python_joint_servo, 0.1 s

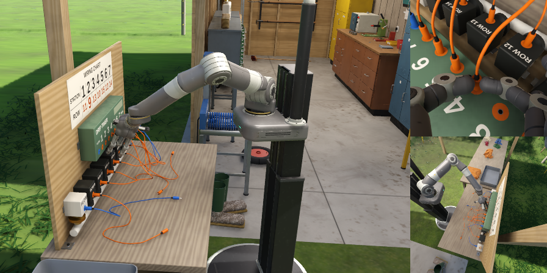R joints -49 63 -54 101 -24 25 -60, 710 -94 270, 39 -70 -60, 15 69 -71, 6, tips 0 -18 159, 30 94 176, 0 11 161, -30 94 176. Torso joints 942. Base. Camera 589 1739 1005, -15 -91 -38, -99 15 3
arm.servo_j([-0.862, 1.105, -0.938, 1.763, -0.413, 0.428, -1.044])
arm.gripper.move(0.006)
arm.move_thumb(0.000, -0.018, 0.159)
arm.move_index(0.030, 0.094, 0.176)
arm.move_middle(0.000, 0.011, 0.161)
arm.move_ring(-0.030, 0.094, 0.176)
torso.move(0.942)
base.move(0.000, 0.000, 0.000)

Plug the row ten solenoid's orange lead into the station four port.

arm.servo_j([-0.843, 1.110, -0.929, 1.735, -0.416, 0.438, -1.055])
arm.gripper.move(0.000)
arm.move_thumb(0.000, 0.005, 0.143)
arm.move_index(0.030, 0.094, 0.177)
arm.move_middle(0.000, -0.023, 0.134)
arm.move_ring(-0.030, 0.095, 0.176)
